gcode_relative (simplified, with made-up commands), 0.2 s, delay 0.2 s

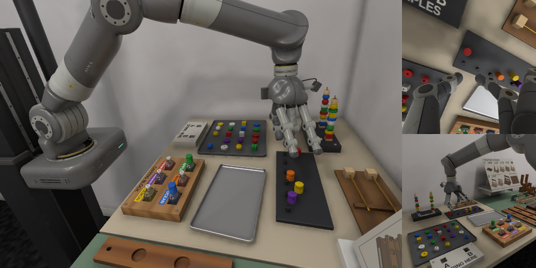R 715 77 84, 1 -7 -100, 26 -96 7, 26, tips 0 -26 175, 30 122 159, 0 24 178, -30 125 157. Base. Camera 606 -521 391, -20 88 -43, 98 17 -11

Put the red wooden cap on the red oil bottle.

G91 G1 X10.3 Y3.1 Z-1.0 A0.1 B0.0 C1.8 S26.8
